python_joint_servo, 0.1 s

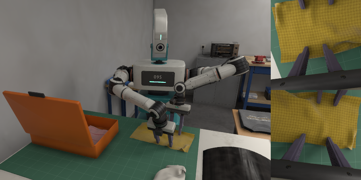R joints 93 -3 -100 54 -58 91 -108, 438 64 17, -40 12 -91, 30 95 0, 60. L joints 121 35 -120 138 -92 63 82, 322 120 16, 17 -5 -98, -30 -96 0, 40. Torso joints 404. Base. Camera 1318 81 629, -92 -18 -34, -18 98 -1
right.servo_j([1.625, -0.055, -1.749, 0.939, -1.009, 1.586, -1.877])
right.gripper.move(0.060)
left.servo_j([2.112, 0.614, -2.102, 2.417, -1.601, 1.093, 1.434])
left.gripper.move(0.040)
torso.move(0.404)
base.move(0.000, 0.000, 0.000)

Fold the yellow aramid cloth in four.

right.servo_j([1.617, -0.058, -1.753, 0.938, -1.012, 1.582, -1.878])
left.servo_j([2.110, 0.618, -2.106, 2.435, -1.604, 1.095, 1.447])
